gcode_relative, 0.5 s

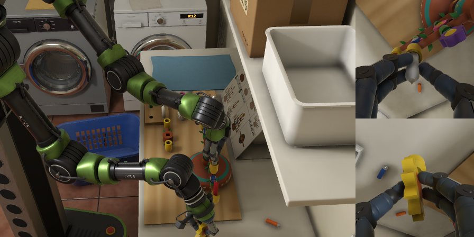R 653 -298 171, 9 13 -99, -82 58 0, 11, tips 0 -15 146, 12 12 146, -12 14 146. L 659 -56 238, -2 -2 -100, 45 89 -2, 6, tips 0 12 145, 12 -10 147, -12 -11 147. Base. Camera 707 -1022 1233, -13 74 -66, 99 17 0

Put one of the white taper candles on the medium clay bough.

T1 G91 G1 X0.0 Y0.0 Z0.0 A0.0 B0.0 C0.0 S0.0
T2 G91 G1 X0.2 Y-0.3 Z0.2 A0.0 B0.0 C0.0 S34.3
T2 M100 (thumb) 0.0 16.2 0.8
T2 M100 (index) 0.0 -18.1 0.7
T2 M100 (middle) 0.0 -17.4 0.7
